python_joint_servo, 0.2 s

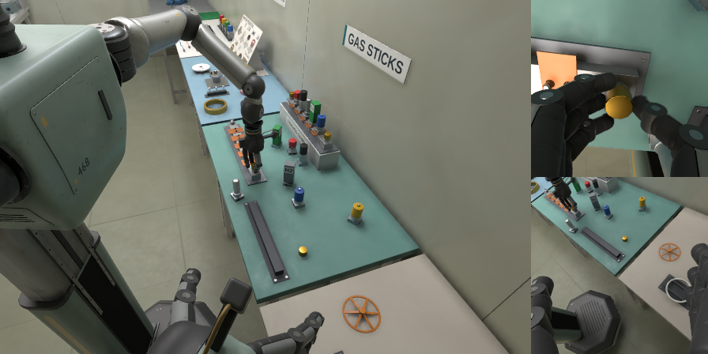R joints -15 80 43 125 -69 39 166, 422 -274 462, 25 77 -58, 91 -39 -13, 126, tips 0 -75 145, 23 74 147, 0 74 147, -23 74 147. L joints 86 78 -121 107 -56 -10 -131, 375 458 68, 0 -1 -100, 39 -92 1, 21, tips 0 20 145, 23 -11 145, 0 -19 147, -23 -12 145. Torso joints 895. Base. Camera 450 -425 798, -3 75 -67, 100 4 0
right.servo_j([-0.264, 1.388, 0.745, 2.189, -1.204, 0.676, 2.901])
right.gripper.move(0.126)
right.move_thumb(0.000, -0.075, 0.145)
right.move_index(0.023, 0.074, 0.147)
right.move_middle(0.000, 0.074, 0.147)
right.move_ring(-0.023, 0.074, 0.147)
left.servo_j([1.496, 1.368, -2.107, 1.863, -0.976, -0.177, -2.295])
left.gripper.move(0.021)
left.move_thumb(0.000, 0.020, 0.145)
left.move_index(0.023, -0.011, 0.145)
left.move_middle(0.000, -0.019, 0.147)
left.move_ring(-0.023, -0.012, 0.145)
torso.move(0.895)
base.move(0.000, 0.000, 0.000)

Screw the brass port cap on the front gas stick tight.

right.servo_j([-0.263, 1.388, 0.746, 2.190, -1.204, 0.677, 2.903])
left.servo_j([1.498, 1.370, -2.112, 1.861, -0.973, -0.175, -2.361])
left.gripper.move(0.006)
left.move_thumb(0.000, 0.011, 0.142)
left.move_middle(0.000, -0.010, 0.144)
left.move_ring(-0.023, -0.011, 0.145)
